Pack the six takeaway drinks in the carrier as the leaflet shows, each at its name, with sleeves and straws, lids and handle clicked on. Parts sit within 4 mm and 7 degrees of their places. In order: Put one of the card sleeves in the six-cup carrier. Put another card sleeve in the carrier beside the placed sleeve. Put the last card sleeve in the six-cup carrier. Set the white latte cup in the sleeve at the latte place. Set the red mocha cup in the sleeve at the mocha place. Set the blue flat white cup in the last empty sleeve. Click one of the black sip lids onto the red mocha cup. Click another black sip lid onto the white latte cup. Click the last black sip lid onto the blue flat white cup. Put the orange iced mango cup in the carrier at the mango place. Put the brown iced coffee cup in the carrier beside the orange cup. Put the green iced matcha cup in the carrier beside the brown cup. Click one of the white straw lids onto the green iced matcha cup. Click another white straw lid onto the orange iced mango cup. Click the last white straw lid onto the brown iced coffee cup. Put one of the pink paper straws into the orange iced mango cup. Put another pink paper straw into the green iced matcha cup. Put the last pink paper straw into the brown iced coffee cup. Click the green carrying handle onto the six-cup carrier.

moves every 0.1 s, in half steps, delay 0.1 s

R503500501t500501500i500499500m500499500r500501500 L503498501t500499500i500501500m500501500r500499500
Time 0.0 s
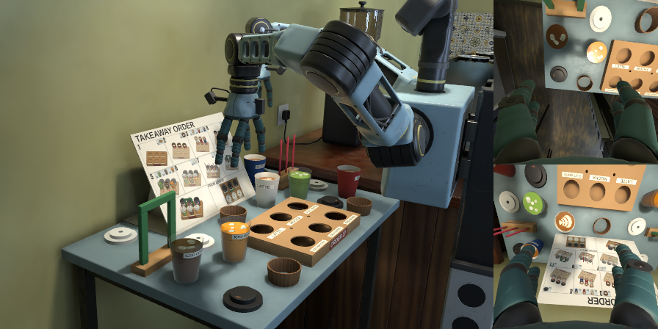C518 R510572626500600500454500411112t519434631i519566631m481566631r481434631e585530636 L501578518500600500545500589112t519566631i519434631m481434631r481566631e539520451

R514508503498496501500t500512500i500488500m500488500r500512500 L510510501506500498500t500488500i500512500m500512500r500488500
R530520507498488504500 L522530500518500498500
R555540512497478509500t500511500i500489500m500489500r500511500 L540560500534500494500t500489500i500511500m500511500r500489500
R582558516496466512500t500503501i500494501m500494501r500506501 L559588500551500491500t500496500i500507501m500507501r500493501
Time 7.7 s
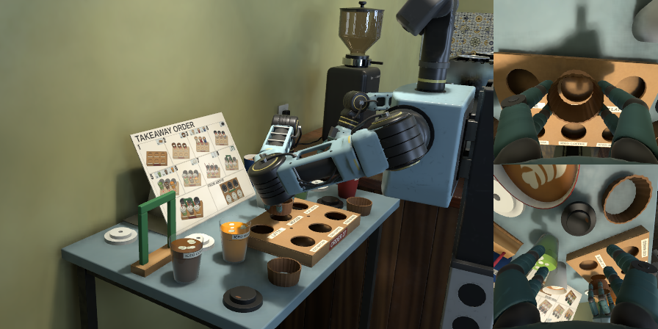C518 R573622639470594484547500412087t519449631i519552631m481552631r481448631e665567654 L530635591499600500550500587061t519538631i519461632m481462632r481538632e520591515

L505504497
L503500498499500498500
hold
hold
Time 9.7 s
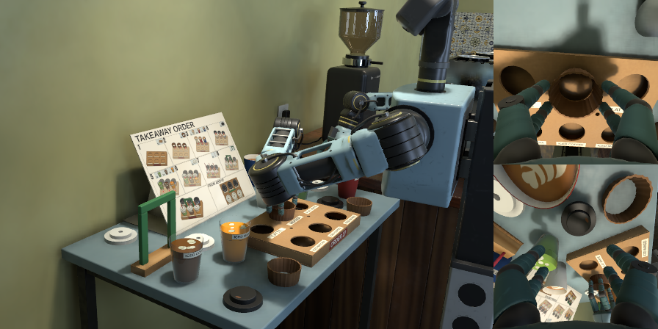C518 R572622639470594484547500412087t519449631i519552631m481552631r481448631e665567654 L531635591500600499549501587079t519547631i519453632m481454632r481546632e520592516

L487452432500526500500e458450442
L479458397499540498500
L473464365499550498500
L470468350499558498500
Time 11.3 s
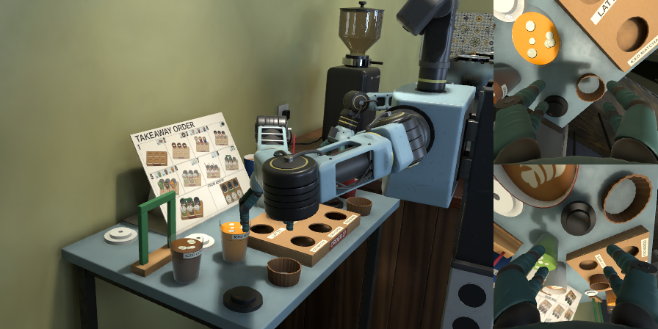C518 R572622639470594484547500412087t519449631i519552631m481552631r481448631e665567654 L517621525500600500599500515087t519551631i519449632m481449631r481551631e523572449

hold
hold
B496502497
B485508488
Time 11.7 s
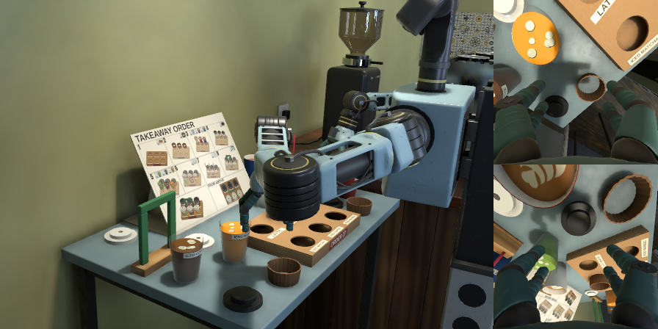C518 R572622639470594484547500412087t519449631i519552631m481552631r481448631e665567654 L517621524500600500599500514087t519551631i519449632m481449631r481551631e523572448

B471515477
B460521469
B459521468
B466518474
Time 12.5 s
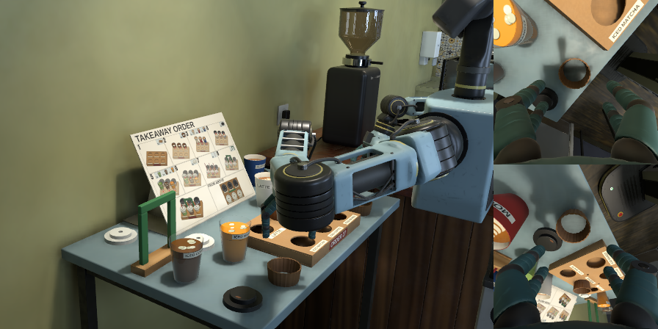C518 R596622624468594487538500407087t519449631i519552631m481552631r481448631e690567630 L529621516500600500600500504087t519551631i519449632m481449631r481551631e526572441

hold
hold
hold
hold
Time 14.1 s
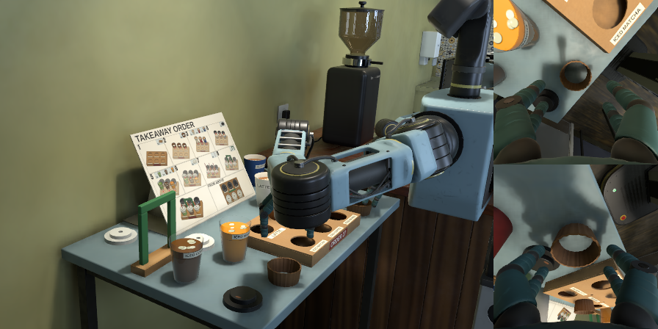C518 R595642625468594487538500407087t519449631i519552631m481552631r481448631e686566633 L528621517500600500600500504087t519551631i519449632m481449631r481551631e526572441

R503530497
hold
R502504499
hold
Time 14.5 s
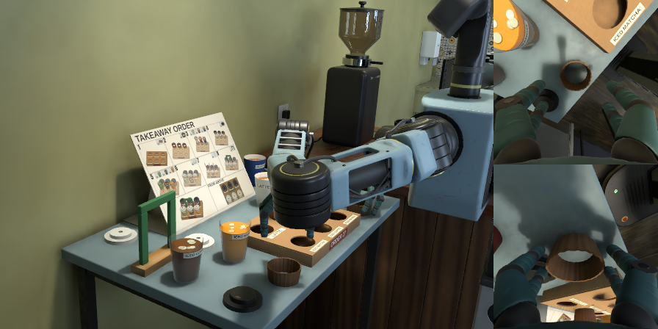C518 R595647625468594487538500407087t519449631i519552631m481552631r481448631e684566635 L528621517500600500600500504087t519551631i519449632m481449631r481551631e526572441

hold
Rt500506500i500494500m500494500r500506500
Rt500512500i500488500m500488500r500512500
Rt500512500i500488500m500488500r500512500
Rt500512500i500488500m500488500r500512500
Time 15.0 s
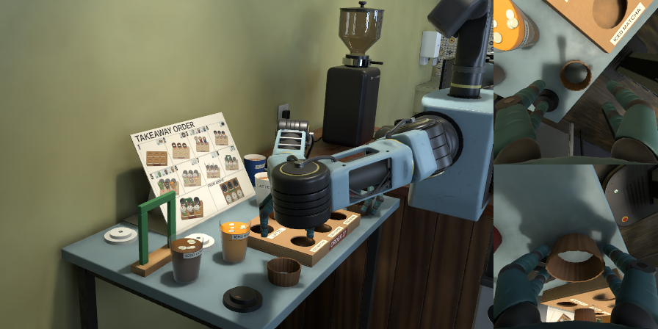C518 R595647625468594487538500407072t519457631i519545631m481545631r481455631e683566635 L528621517500600500600500504087t519551631i519449632m481449631r481551631e526572441

Rt500501500i500498500m500498500r500502500
Rt500503500i500495500m500493500r500506500
R502496499t500502500
R499478498
R495458497
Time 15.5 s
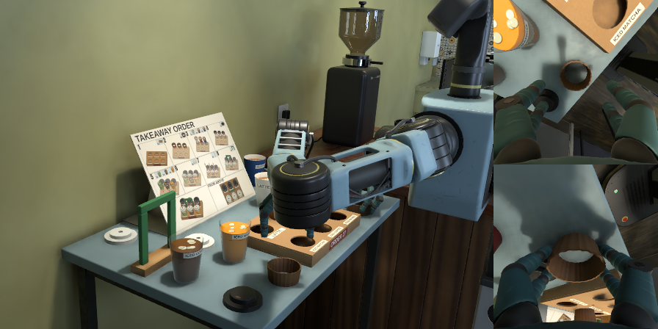C518 R595647625468594487538500407064t519460631i519540631m481541631r481459631e683566635 L528621517500600500600500504087t519551631i519449632m481449631r481551631e526572441

R475440492
R450434486m500495500
R416442478
R387458471
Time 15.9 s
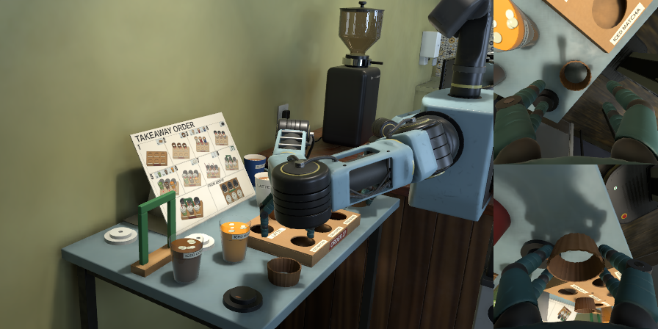C518 R591638624468594487538500407063t519460631i519540631m481541631r481459631e683565635 L529621517500600500600500504087t519551631i519449632m481449631r481551631e526572441

R367476466
R357486463e340480541
R355492460e337486524
R359496459e343492509
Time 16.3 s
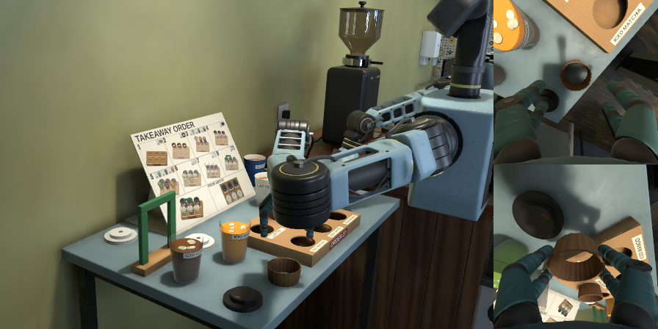C518 R570634619469594487538500407063t519461631i519539631m481541631r481460631e661560643 L528621517500600500600500504087t519551631i519449632m481449631r481551631e526572441

R373498464
R392500468
R426506478
R454510488
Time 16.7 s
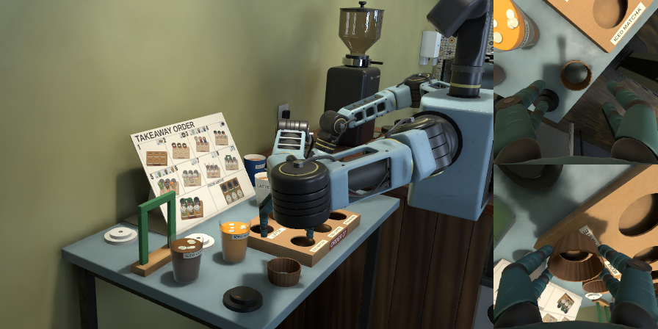C518 R550634613469594487538500407062t519461631i519539631m481540631r481460631e638559644 L528622517500600500600500504087t519551631i519449632m481449631r481551631e526571441

R481510495
hold
hold
hold
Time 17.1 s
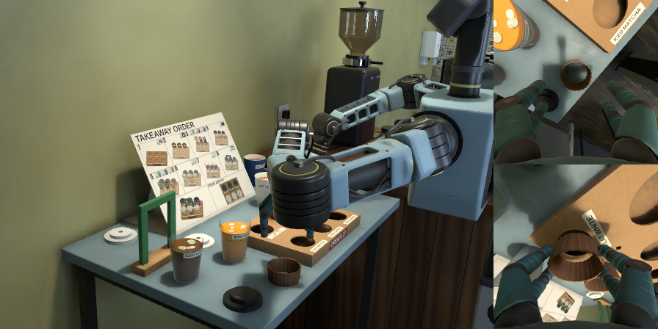C518 R546636612468594487538500407062t519461631i519539631m481540631r481460631e632560643 L528621517500600500600500504087t519551631i519449632m481449631r481551631e526571441

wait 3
R501500502
hold
hold
R503498500
hold
hold
R503504497
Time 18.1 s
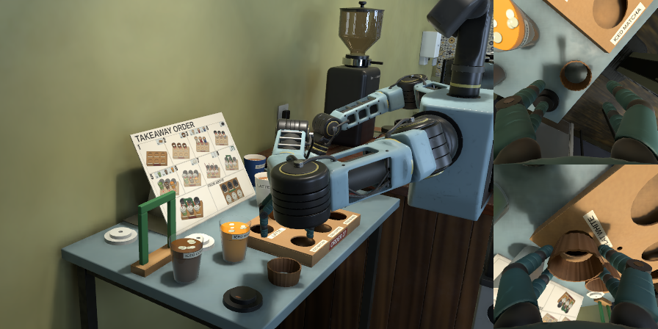C518 R546636613468594487538500407062t519461631i519539631m481540631r481460631e632560643 L528621517500600500600500504087t519551631i519449632m481449631r481551631e526571441

R503512497501500502500
R503516497
R504516499
R504512499
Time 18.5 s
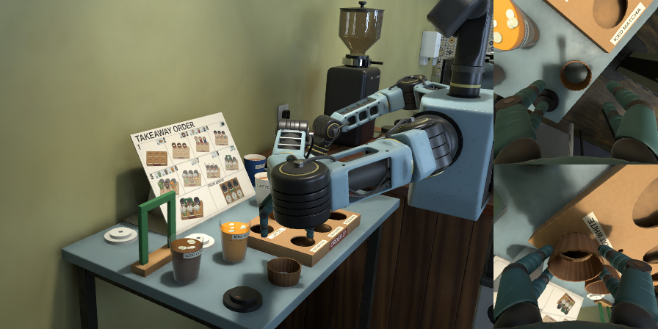C518 R546637613468594488538501407062t519461631i519539631m481540631r481460631e632560643 L528621517500600500600500504087t519551631i519449632m481449631r481551631e526571441

hold
R502502499
hold
hold
hold
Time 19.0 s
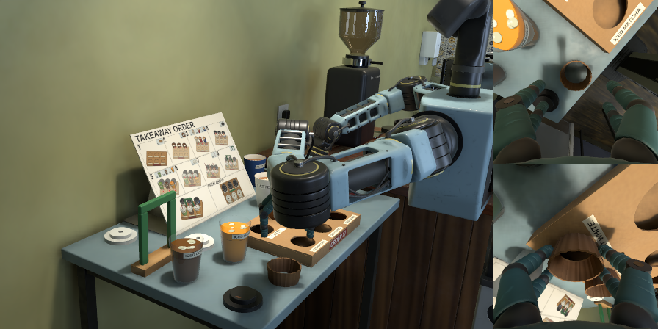C518 R546639613468594488538501407062t519461631i519539631m481540631r481460631e632561643 L528621517500600500600500504087t519551631i519449632m481449631r481551631e526571441

Ri500498500m500497500r500503500 L503520500
R503498500t500501500i500499500m500499500r500501500 L503544500
Rt500499500i500501500m500501500r500499500 L503578500
R503494500t500496500i500503500m500503500r500497500 L503600500
R502478499t500494500i500505500m500505500r500495500 L504606499
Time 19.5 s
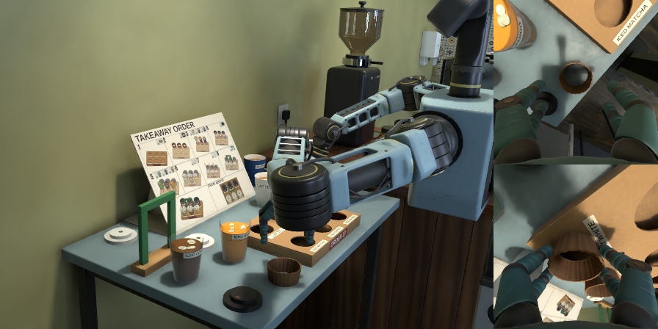C518 R546639613468594488538501407063t519461631i519540631m481541631r481459631e632561643 L528627517500600500600500504087t519551631i519449632m481449631r481551631e527573441

R500458500t500489500i500512500m500511500r500488500 L504598499
R492430506500500497500i500510500m500509500r500491500 L503576497
R480410516504500492500 L503554497
R450412540508500481500 L502530499
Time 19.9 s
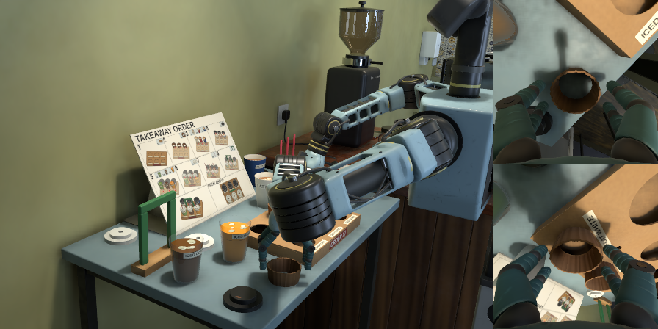C518 R546634613468594488538501407082t519451631i519549631m481549631r481450631e633559643 L529643518501600500600499504087t519551631i519449632m481449631r481551631e527578442

R424426561512500470500e397462462 L502514499
R401448577514500460500
R390462581515500457500
R404474569514500463500
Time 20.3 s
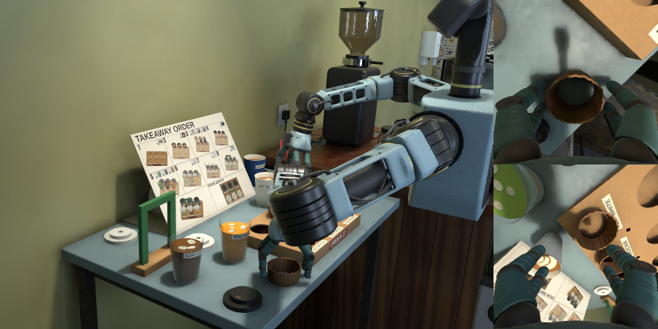C518 R536621622481598493538500407086t519449631i519551631m481551631r481449631e621554638 L529647517500600500600500504087t519551631i519449632m481449631r481551631e528580442

R428482550511500473500
R461490529509500485500
hold
hold
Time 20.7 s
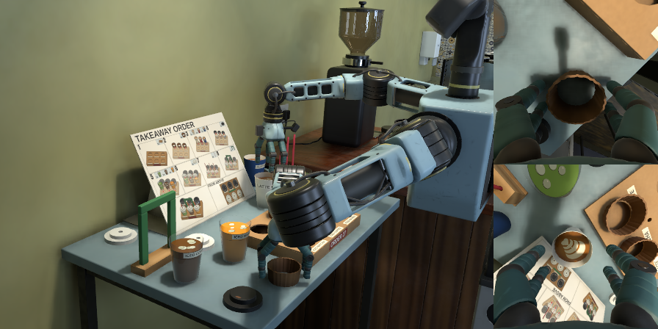C518 R522618631499600498538499408086t519449631i519551631m481551631r481449631e599555624 L528647517500600500600500504087t519551631i519449632m481449631r481551631e528580442

hold
hold
hold
hold
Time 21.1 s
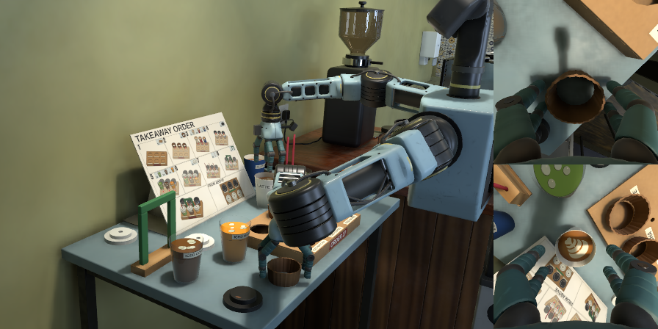C518 R522618632500600500538500408086t519449631i519551631m481551631r481449631e598555623 L529647517500600500600500504087t519551631i519449632m481449631r481551631e528580442

hold
L503500503
hold
hold
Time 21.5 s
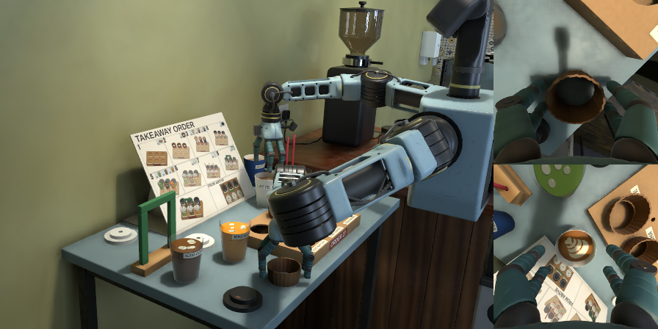C518 R522618632500600500538500408086t519449631i519551631m481551631r481449631e598555623 L529647517500600500600500504087t519551631i519449632m481449631r481551631e528580442

hold
L503498500
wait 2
Lt500489500i500511500m500511500r500489500
hold
Lt500489500i500510500m500511500r500489500
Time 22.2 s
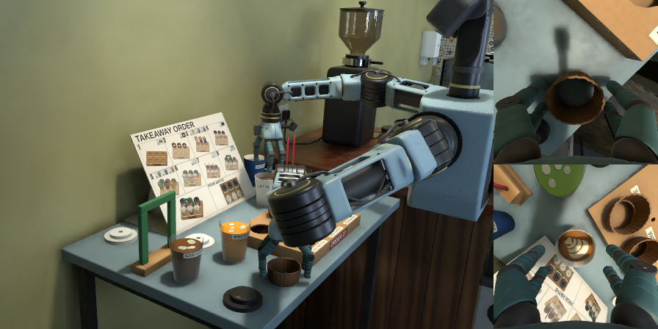C518 R522618632500600500538500408086t519449631i519551631m481551631r481449631e598555623 L529647518500600500600500504083t519549631i519450632m481450632r481550632e528580442

Lt500489500i500510500m500510500r500489500
Lt500499500i500502500m500502500r500498500
Lt500498499i500505499m500506499r500495499
L503488500m500507499
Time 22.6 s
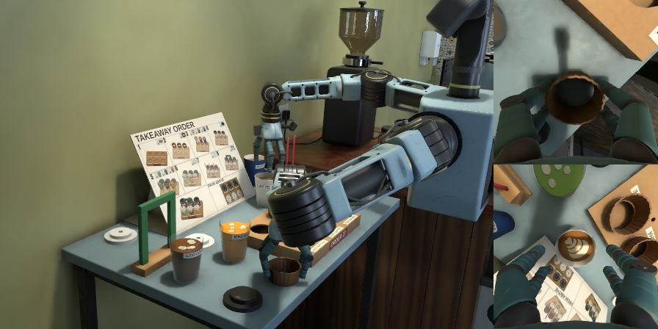C518 R522618632500600500538500408086t519449631i519551631m481551631r481449631e598555623 L529647518500600500600500504064t519539632i519460632m481459632r481540632e528580442

L503466500m500506500
L508442504i500503500r500495500
L517428512m500504500
L529434530
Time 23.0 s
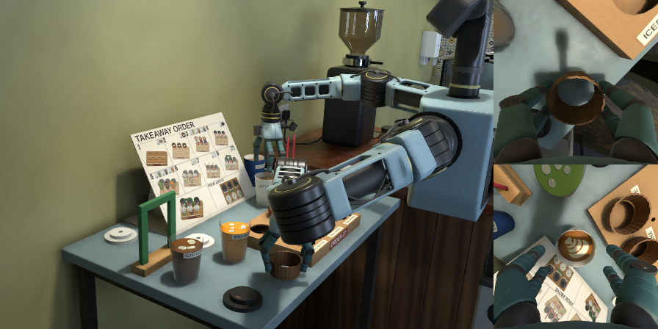C518 R522618632500600500538500408086t519449631i519551631m481551631r481449631e598555623 L529642518500600500600500504062t519539631i519461631m481460631r481540631e527579442

L543454550
L540476581
L524488609
L496494632r500496500e467528637
